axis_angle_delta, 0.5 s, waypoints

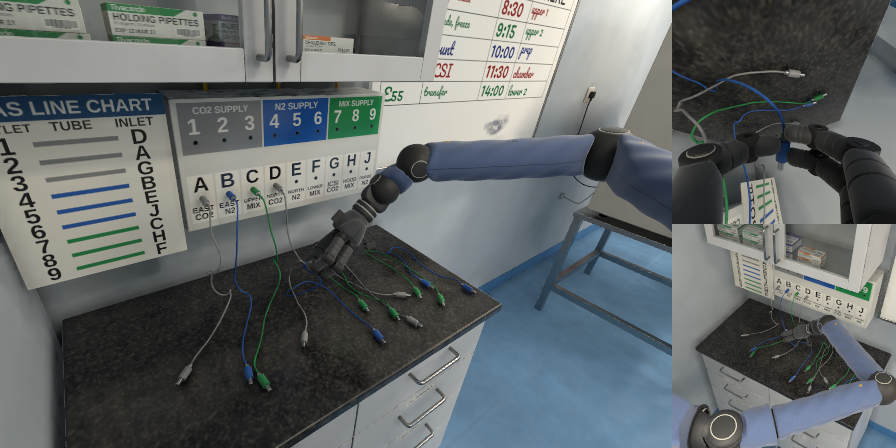R 828 -264 157, 26 69 -67, -77 57 30, 4, tips 0 -15 158, 15 9 160, -15 14 160. Base. Camera 412 258 644, 50 -73 -47, -80 -59 7

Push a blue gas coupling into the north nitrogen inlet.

position: 1.1 -5.0 8.1; rotation: 0.76 0.49 -0.44 50.3; gripper: 0.0; thumb: 0.0 1.9 -1.2; index: 0.0 -1.6 -1.0; middle: 0.0 -1.6 -0.9
base: 0.0 0.0 0.0
